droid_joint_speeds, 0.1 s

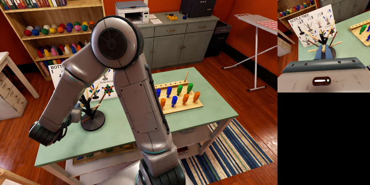R joints 5 29 61 131 85 -79 -31, 471 182 296, 78 -37 -50, -49 -86 -13, 9. Torso joints 554. Base. Head -28 46. Camera -22 112 789, 62 -33 -71, -47 -88 0

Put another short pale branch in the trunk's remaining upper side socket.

[0.02, 0.02, -0.04, 0.00, -0.05, 0.02, 0.00, 0.93, 0.000, 0.000, 0.000, 0.00, 0.00, 0.00]
